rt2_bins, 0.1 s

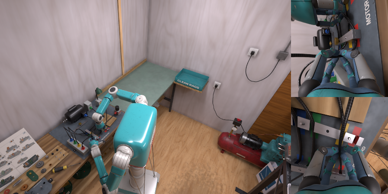R 403 -128 893, 0 -13 -99, -70 71 -9, 9, tips 0 -11 122, 11 0 122, 0 11 123, -11 0 123. L 423 13 919, 59 -73 -34, -74 -32 -59, 9, tips 0 11 123, 10 0 122, 0 -11 122, -12 0 123. Base. Camera -220 782 2226, 16 -74 -65, -97 -24 4

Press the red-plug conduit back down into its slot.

0 125 128 128 129 128 119 255 128 128 128 128 128 128 128 128 128 128 128 128 128 129 128 128 128 128 255 128 128 128 128 128 128 128 128 128 128 128 128 128 128 128
